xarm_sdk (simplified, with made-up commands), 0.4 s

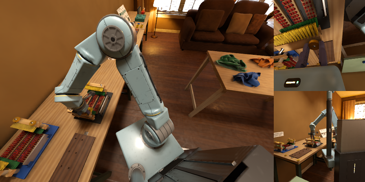R 338 311 941, 0 0 -100, -68 -74 0, 27. Camera 4 150 1464, 52 -28 -81, -47 -88 0
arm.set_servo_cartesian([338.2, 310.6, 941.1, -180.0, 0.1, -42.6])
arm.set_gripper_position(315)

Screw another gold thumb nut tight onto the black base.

arm.set_servo_cartesian([333.8, 321.4, 941.0, -180.0, 0.1, -93.7])
arm.set_gripper_position(11)
